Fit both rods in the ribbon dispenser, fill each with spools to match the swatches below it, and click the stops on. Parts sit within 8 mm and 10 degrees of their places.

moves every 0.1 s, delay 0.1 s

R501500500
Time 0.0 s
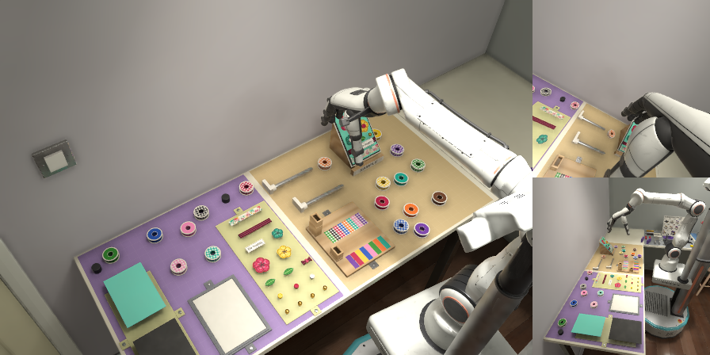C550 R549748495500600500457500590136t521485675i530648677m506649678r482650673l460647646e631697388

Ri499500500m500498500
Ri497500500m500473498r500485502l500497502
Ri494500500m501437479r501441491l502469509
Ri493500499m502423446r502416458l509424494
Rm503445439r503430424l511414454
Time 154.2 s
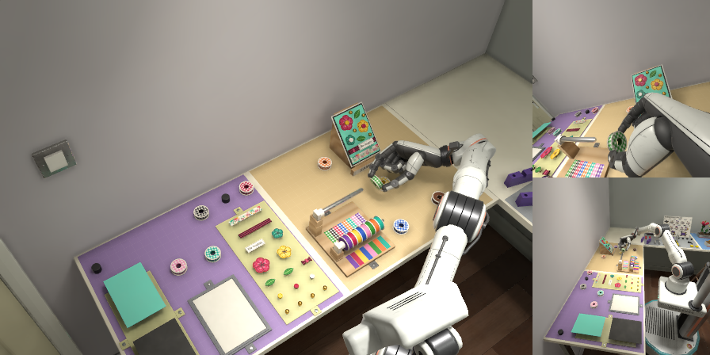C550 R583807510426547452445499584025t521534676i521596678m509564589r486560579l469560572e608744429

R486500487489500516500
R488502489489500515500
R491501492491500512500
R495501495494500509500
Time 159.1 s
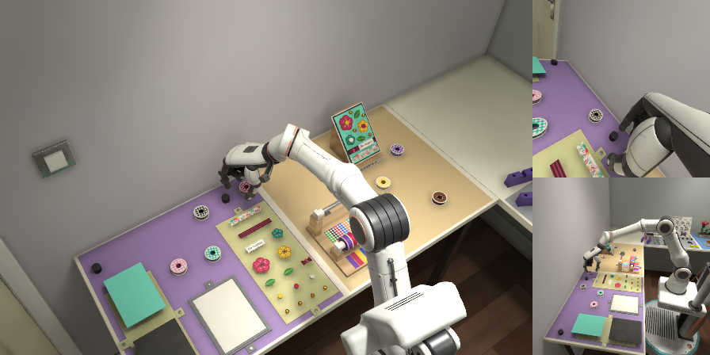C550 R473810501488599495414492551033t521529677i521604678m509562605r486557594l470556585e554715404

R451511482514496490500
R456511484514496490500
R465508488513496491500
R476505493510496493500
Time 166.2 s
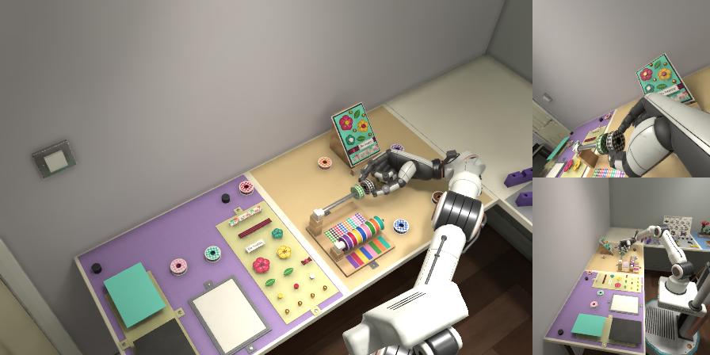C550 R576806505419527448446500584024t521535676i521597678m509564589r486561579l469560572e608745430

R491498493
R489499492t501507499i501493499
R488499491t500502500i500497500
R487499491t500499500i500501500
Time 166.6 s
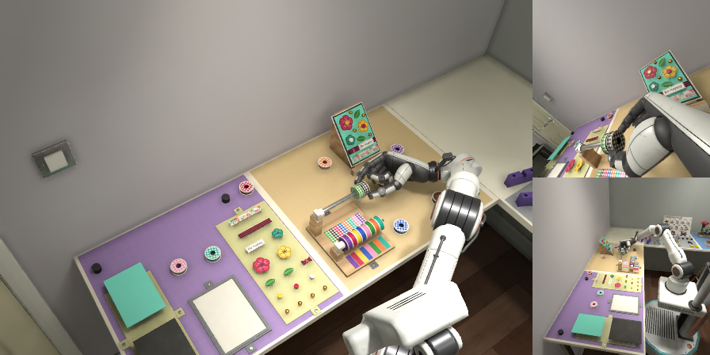C550 R572806502419527448446500584025t522535676i521597678m509564589r486561579l469560572e606742429

R490498493t500499500
R493499495t500498500i500502500
R497499497t500498500i500502500
Rt500495500i500506500m500499503r500499502l500499502
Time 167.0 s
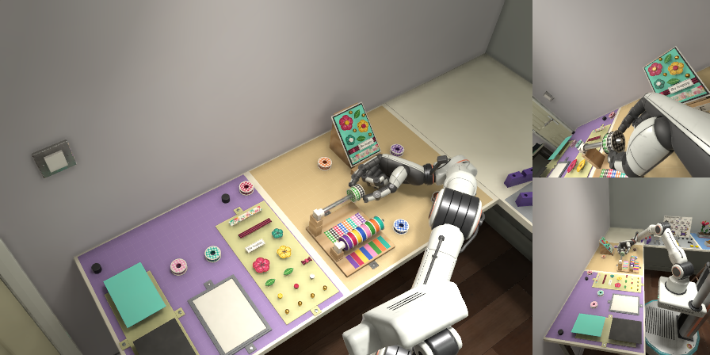C550 R569806500419527448446500584028t521532676i521599678m509564589r486561579l469560572e604738428

Rt500496500m500499508l501497506
Rt500498500i500503500m500499508r500497509l501498505
Rm500500509r500498506l501498507
Rm500499508r500496506l500500504
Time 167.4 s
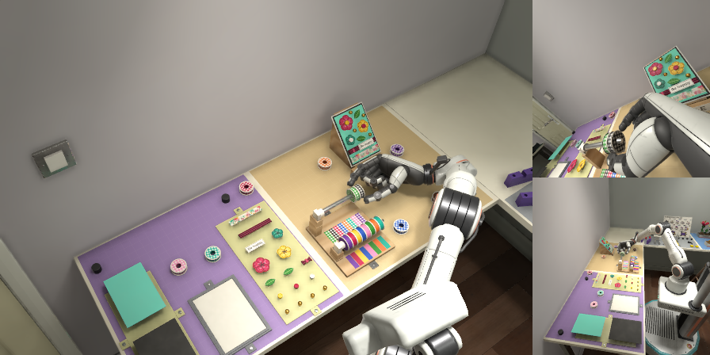C550 R569806500419527448446500584033t521529676i521604678m509563597r486558585l469557577e604738427

Rm499499507r500498505l500500502
Rl501500502
Rr500500503l501500502
Rm500500501r500501502
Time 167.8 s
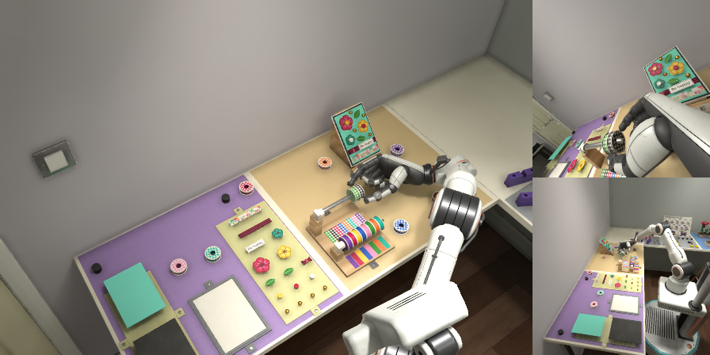C550 R569806500419527448446500584033t521529676i521604678m509562604r486556591l469557582e604738427

Rr500501502l500499502
hold
hold
Rl501499501
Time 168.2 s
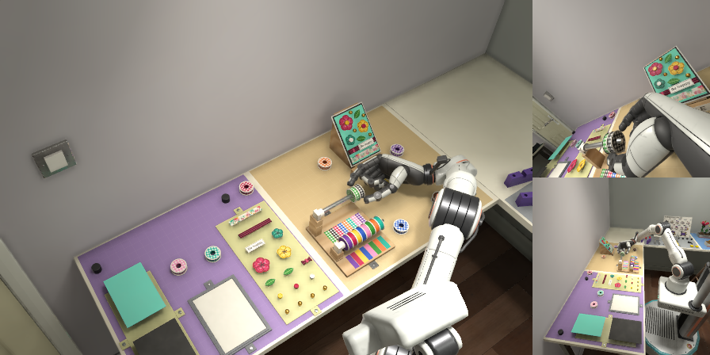C550 R569806500419527448446500584033t521529676i521604678m509561605r486557593l469556584e604738427

hold
R503498500
R507496503
R513495507
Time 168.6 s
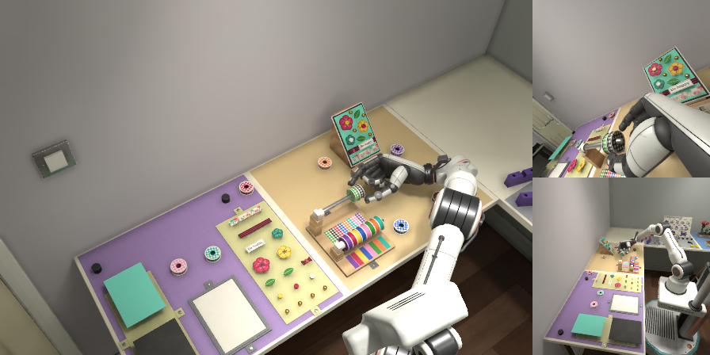C550 R570806500419527448446500584033t521529676i521604678m509561605r486557594l470555585e604738428

R518493511
R517492513503498498500
R510491515508496495500
R501492517512495493500
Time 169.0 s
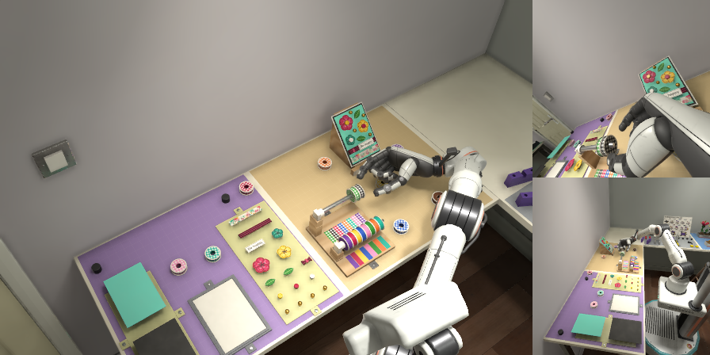C550 R577803506421531447444498583033t521529676i521604678m509561605r486557594l470555585e607743429

R493492517515495492500
R486493516516494491500
R480493515516494491500
R475495514516494491500
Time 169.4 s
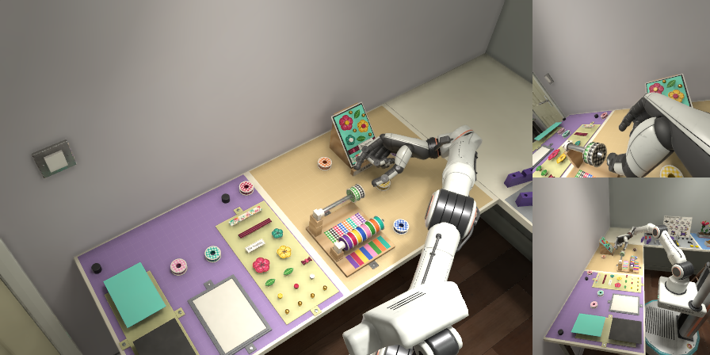C550 R574801514431552450436489576033t521529676i521604678m509561605r486557594l470555585e604745432

R470497512517494491500
R466498509517494491500
R462498506516495490500
R459499504516495490500
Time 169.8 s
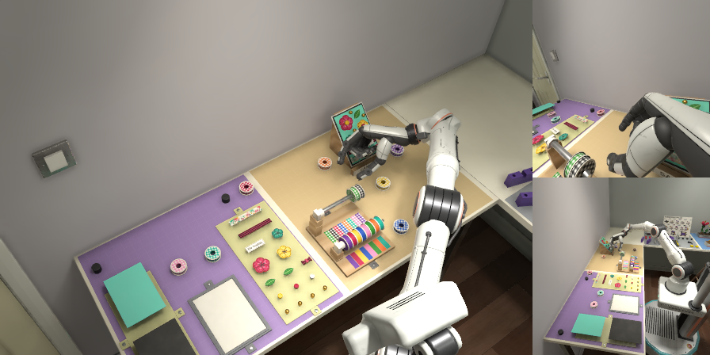C550 R561802520444572458427481565033t521529676i521604678m509561605r486557594l470555585e596741433

R455501501517494491500
R452503499517494491500
R451504496517494491500
R450504495517494491500
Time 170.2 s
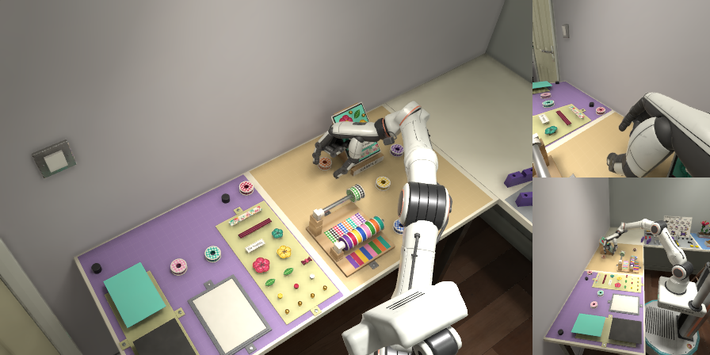C550 R543804521459587473418478553033t521529676i521604678m509561605r486557594l470555585e585732428

R449505494517495491500
R449506492517495491500
R449507491516494491500
R450508491516494491500
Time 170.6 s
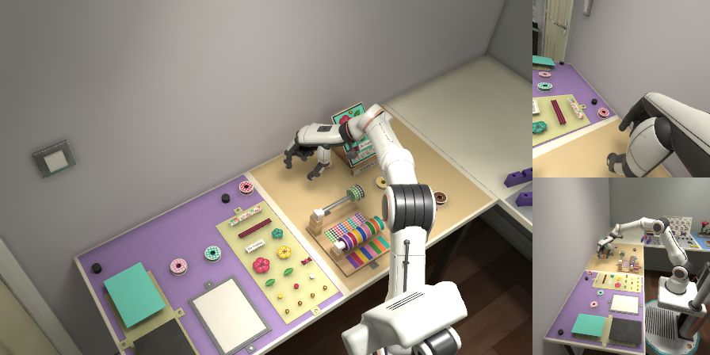C550 R521808520474596492411479540033t521529676i521604678m509561605r486557594l470555585e574723420

R451509491517494491500
R453508491517494491500
R456508491517494491500
R460508491517494491500
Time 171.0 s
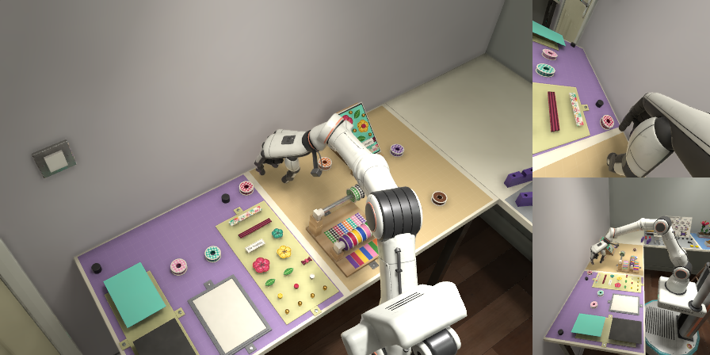C550 R501812519488598514405485526033t521529676i521604678m509561605r486557594l470555585e564718413

R463508492517494491500
R468506494517494491500
R474507495516493491500
R481506496514494493500
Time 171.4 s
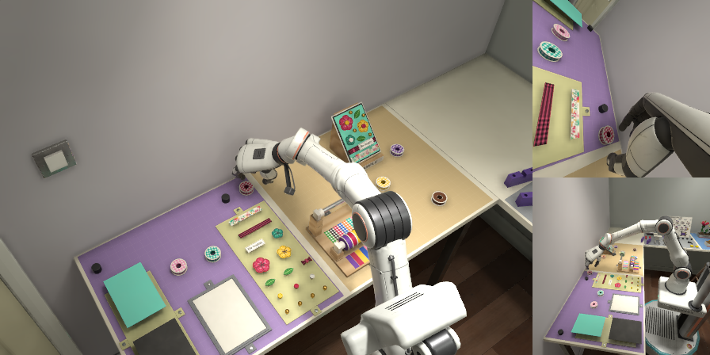C550 R486815518500593537401494515033t521529676i521604678m509561605r486557594l470555585e556716407

R487504498512495495500
R493501499508497497500
hold
hold
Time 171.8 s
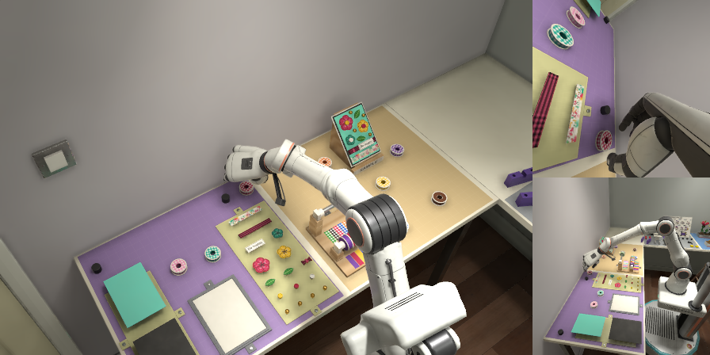C550 R482816518504586550400500508033t521529676i521604678m509561605r486557594l470555585e553715405

R501499500500500500500
hold
hold
hold
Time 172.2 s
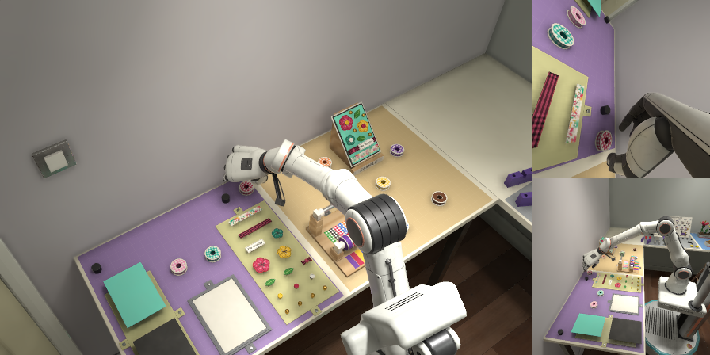C550 R481816518504586550400500508033t521529676i521604678m509561605r486557594l470555585e553715405

hold
hold
hold
hold
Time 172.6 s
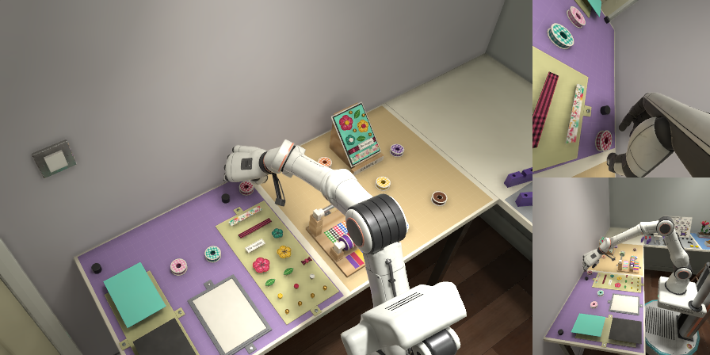C550 R481816518504586550400500508033t521529676i521604678m509561605r486557594l470555585e553715405

hold
hold
hold
R501506500
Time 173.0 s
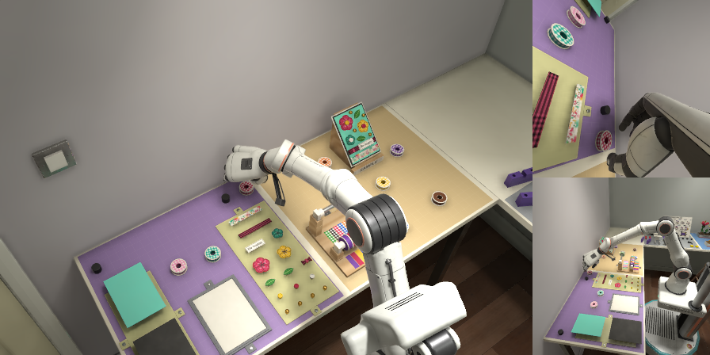C550 R482816518504586550400500508033t521529676i521604678m509561605r486557594l470555585e553715405

R501513500
R501518500
R501516499t500503500i500496499
R501513499500500500500t500505500i500493499
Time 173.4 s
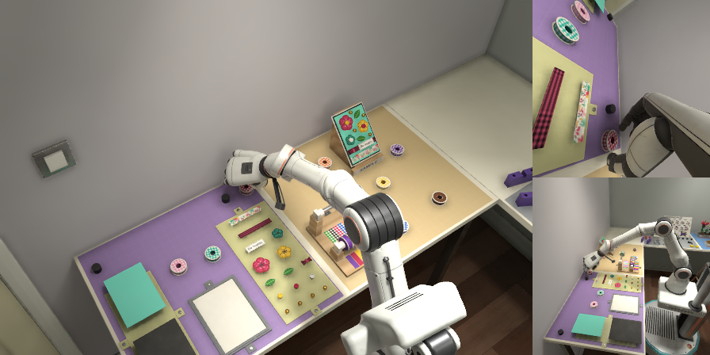C550 R482822518504587550400500508032t521529676i521604678m509561605r486557594l470555585e552716406

R501509499i500494500
R501504499t500504500
Rt500504500i500496500
Rt500500499i500498500
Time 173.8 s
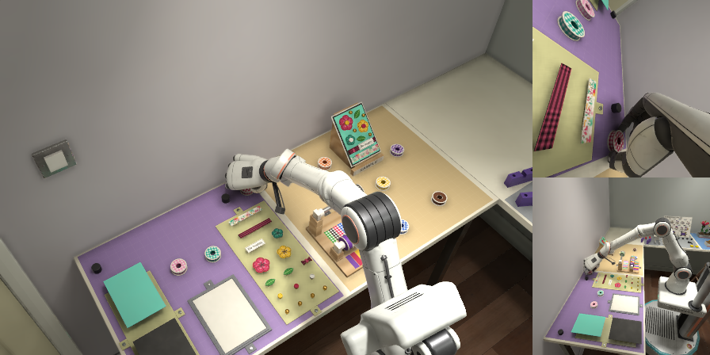C550 R482826518504587550400500508025t521534677i522599678m509561605r486557594l470555585e552717408

Rt500503499i500494499m500500499r500501499l500501499
Rt501507499i501491498m500500496r500500496l501500496
Rt501509499i501490498m500500495l501501496
R501499500t501510499m500500495r500500496l501501496
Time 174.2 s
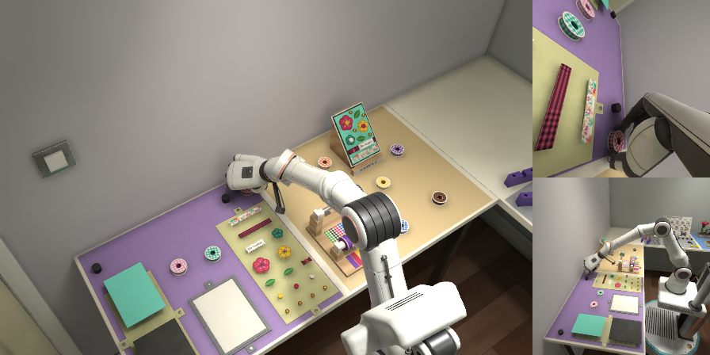C550 R482826518504587550400500508024t521534676i522597678m509561602r486557591l470556582e552717408

Rt501510498i501491498m500500495r500500496l501501496
R501499500m500500496r500500496
Rm500500496r500501496l500501497
Rm500500496r500501496l500501497
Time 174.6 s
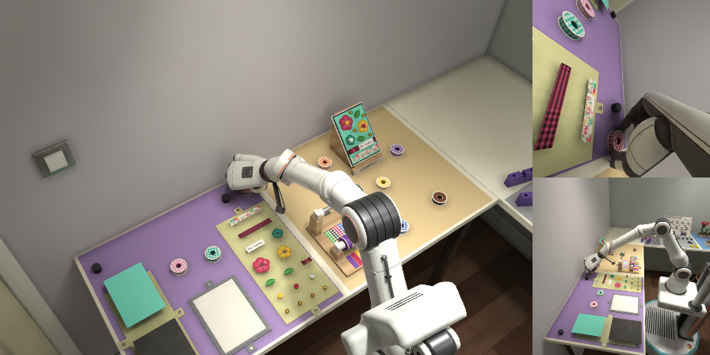C550 R482826518504587550400500508023t521535676i522597678m509561596r486557586l470557578e552717408

Rm500500496r499501496l500501497
R501498499m500501496r499501496l500501497
R501492499
R503485500499501501500m500502498r500502498l500501498
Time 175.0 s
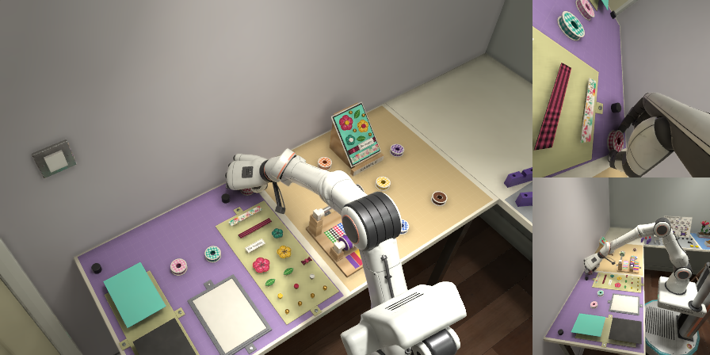C550 R482826518504587550400500508024t521535676i522597678m509562591r486558581l469558574e552717408

R510476502495502504500
R519470503491504507500
R529463505487505509500m500501499r499502499
R536460506486506510500
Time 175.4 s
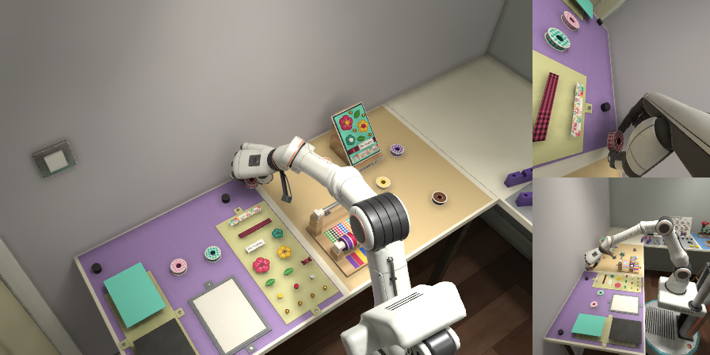C550 R487815519499591542401494512024t522535676i522597678m509564590r486560580l469559572e555715406

R541459507485506510500
R543461507485506510500
R545463508485506510500
R546466507485506510500
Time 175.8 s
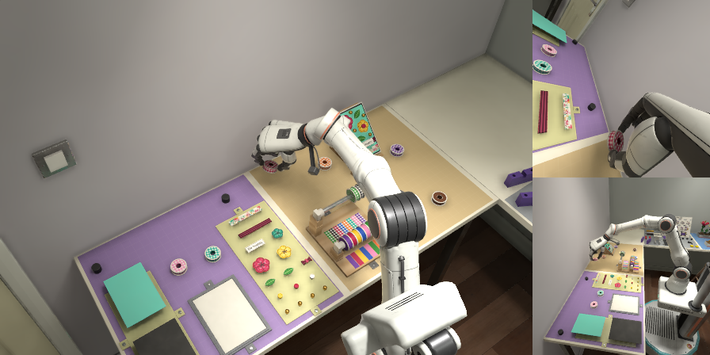C550 R503799520488597523404482523025t521535676i522597678m509564589r485561580l469559572e564714406

R547470506485506510500
R546475506486506510500
R546480505486506510500
R545484503485506510500
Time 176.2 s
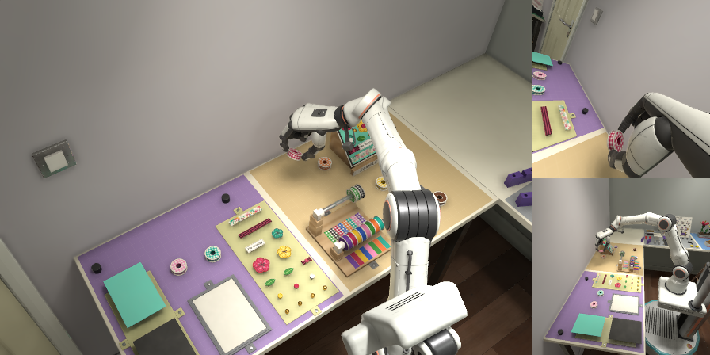C550 R522786522474596505410474536025t521535676i522597678m509564589r485561580l469559572e572715410

R545489502485506510500
R545494501485506510500
R545499498485506510500
R545503496485506510500
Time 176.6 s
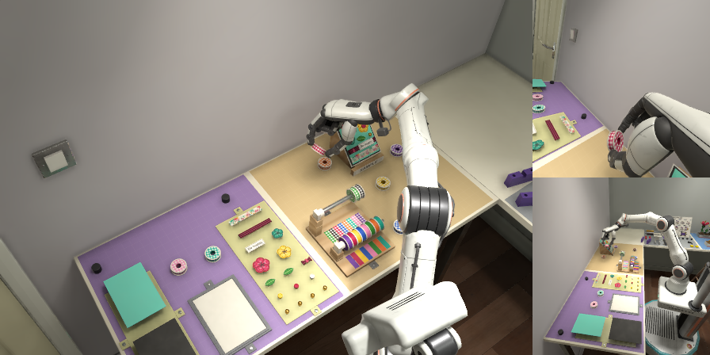C550 R540782522459590488419470550025t521535676i522597678m509564589r485561580l469559572e581720416

R545508493486506511500
R546514491486506511500
R546521487486505510500
R545526484485505510500
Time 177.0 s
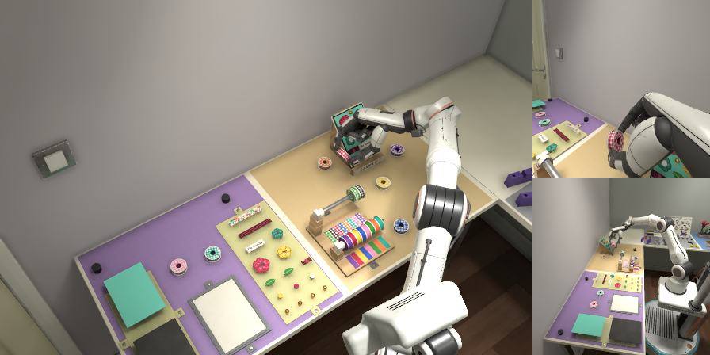C550 R559786518443579475429469563025t521535676i522597678m509564589r485561580l469559572e591725420

R541530482485505510500
R535532481485505510500
R526532480486505510500
R515529481487505509500
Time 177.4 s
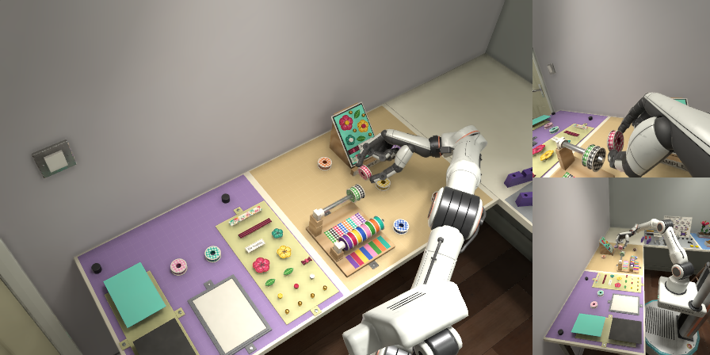C550 R575798510429562465440474575025t521534676i522597678m509564589r485561580l469559572e601732423

R505521485489504507500
R500513490492503505500
R499505494
R499501497
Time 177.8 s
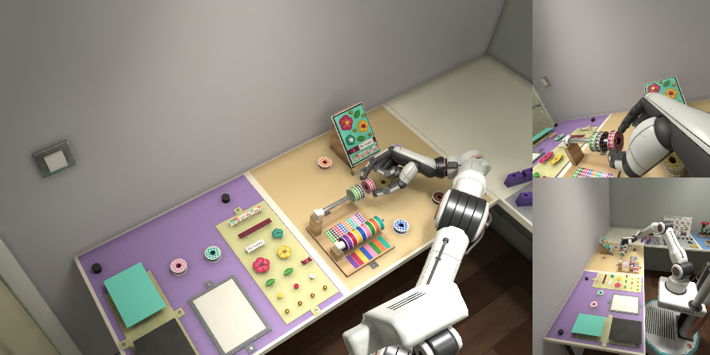C550 R577806505421549462447479582025t521534676i522597678m509564589r485561580l469559572e606735424

hold
hold
hold
hold
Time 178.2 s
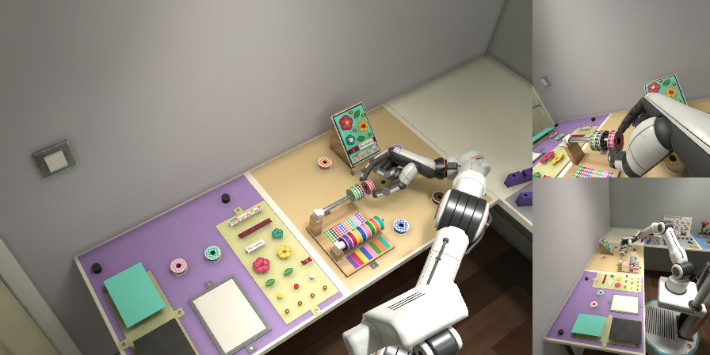C550 R577806504422549462447479582025t521534676i522597678m509564589r485561580l469559572e606735424

R499499499
R498499499
hold
hold
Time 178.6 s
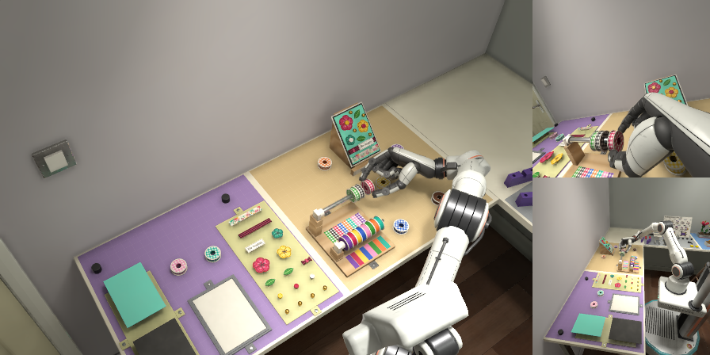C550 R577806505422549462447479582025t521534676i522597678m509564589r485561580l469559572e606735424

hold
hold
hold
hold
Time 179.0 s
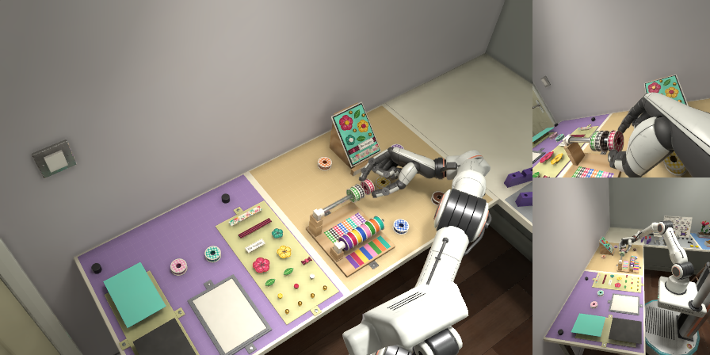C550 R577806505422549462447479582025t521534676i522597678m509564589r485561580l469559572e606735424

hold
hold
hold
hold
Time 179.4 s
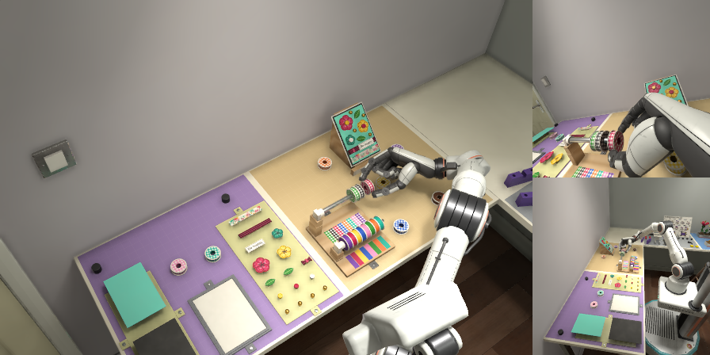C550 R577806505422549462447479582025t521534676i522597678m509564589r485561580l469559572e606735424

hold
hold
hold
R497499497500499500500
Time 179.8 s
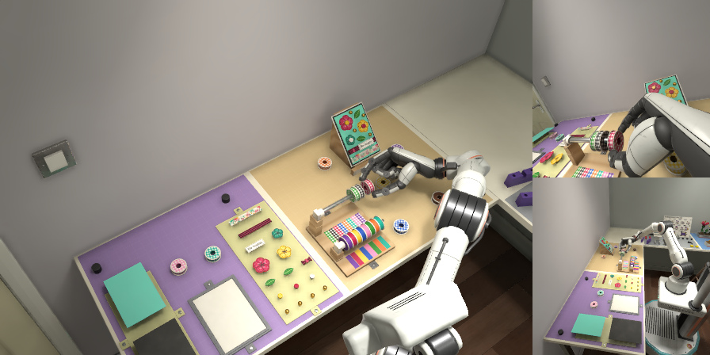C550 R577806505422549462447479582025t521534676i522597678m509564589r485561580l469559572e606735424

R494498495
R491498493
R489498492t501508499i500493499
R487498491t500503500i500498500
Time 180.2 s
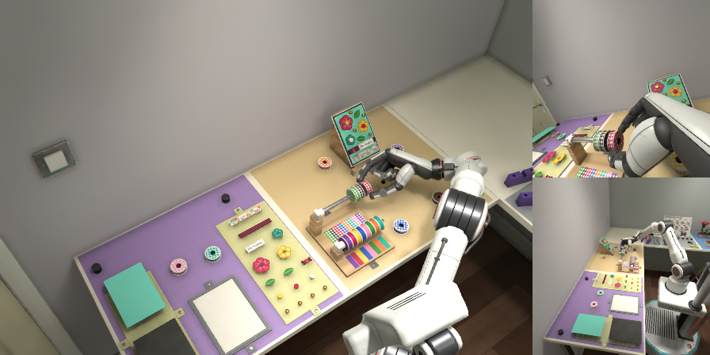C550 R574806503422549461446479582025t521534676i522597678m509564589r485561580l469559572e605734424

R487499491t500499500i500501500
R490499492t500498500i501501500
R494499495t500498500i500502500
R497499497t500498500i500502500
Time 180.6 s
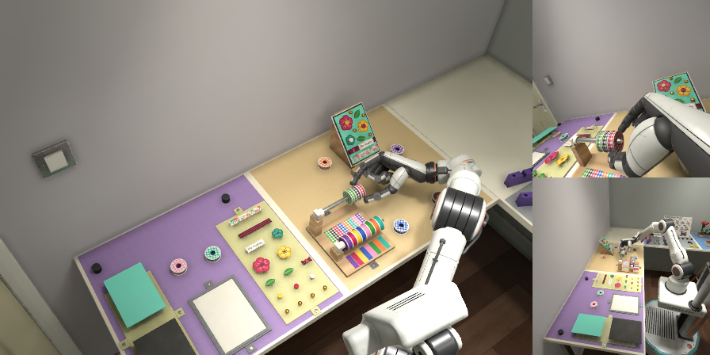C550 R569805500422549461446479582028t521532677i522599678m509564589r485561580l469559572e602730421

Rt500496500i500503500
Rt500497500i500504500m500498506r500500504l501498504
Rm500497510r500499506l500498504
Rm500497511r501495507l501497508
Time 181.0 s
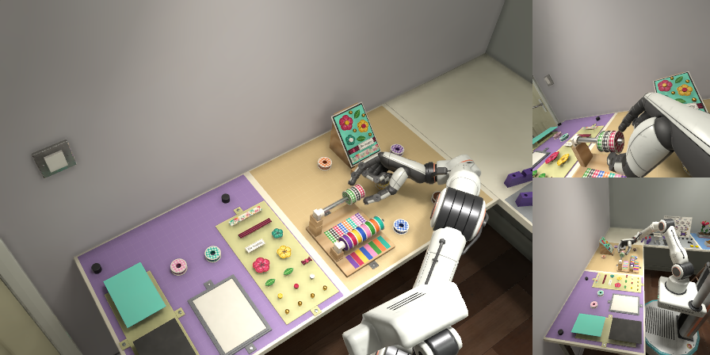C550 R569806499422549461446479582032t521529677i522603678m509563592r485560582l469558574e602730421

R503498501m500500509r500498507l500499505
R507496503m500501506r500501505l501500504
R513493506m500500503r500501505l501500502
R519491510m500500502r500500503l501500502
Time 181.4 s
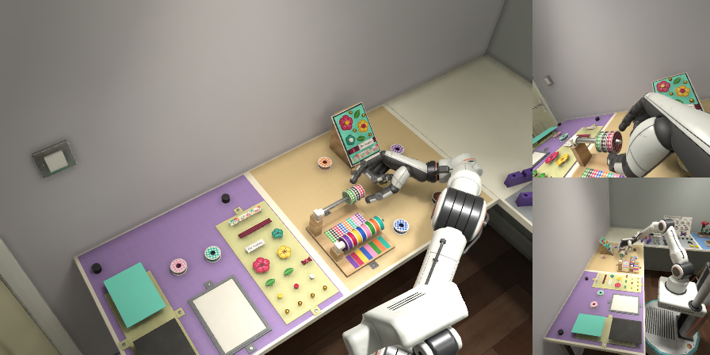C550 R571805500422549461446479582032t521529677i522604678m509562604r486559590l469557581e603731422

R521491508501500497500l500500502
R520492503504500491500r500499502l500500502
R518495498507501486500
R518498493509502484500m500500501l501499501
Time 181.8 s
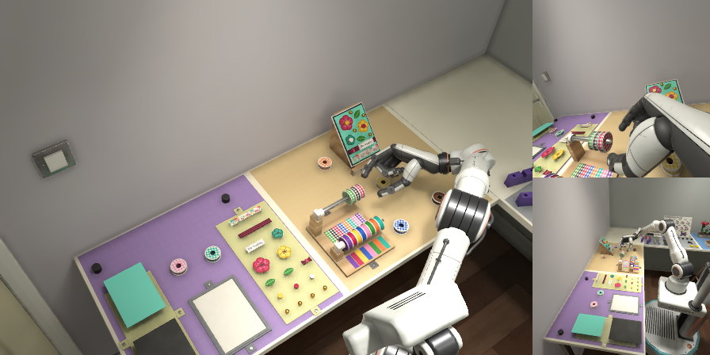C550 R580802504427557463445481581032t521529677i522604678m509562605r486557593l469556583e605732422

R517500489509502483500l501499501
R515502486509501482500
R513505484508501482500
R513506482508501483500
